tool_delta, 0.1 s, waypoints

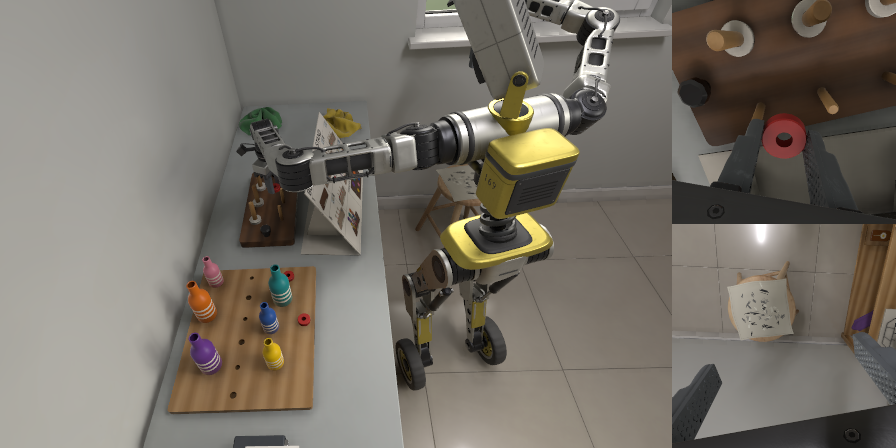R 489 641 1352, 0 100 0, -96 0 -27, 110. L -243 852 988, 0 100 0, 44 0 90, 34. Base. Camera 1003, -4 73 69, 100 5 0

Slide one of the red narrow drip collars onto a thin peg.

R501499500 L512527495500501505466 B500500500
